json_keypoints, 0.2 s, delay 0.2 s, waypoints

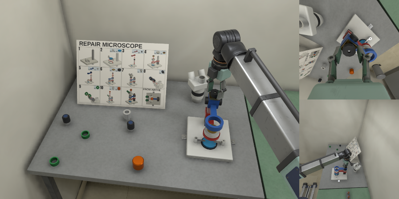R 326 -685 203, 0 0 -100, -65 76 0, 46. Base. Camera 486 142 891, 9 -73 -67, -99 -12 1
{"arm": {"points": [326.1, -684.8, 323.4, 347.1, -709.8, 203.3, 304.2, -659.9, 203.4]}, "base": [0.0, 0.0, 0.000]}

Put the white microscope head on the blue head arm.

{"arm": {"points": [326.8, -688.9, 365.1, 369.2, -726.0, 245.0, 283.4, -652.1, 245.2]}, "base": [-0.6, 0.0, 0.000]}
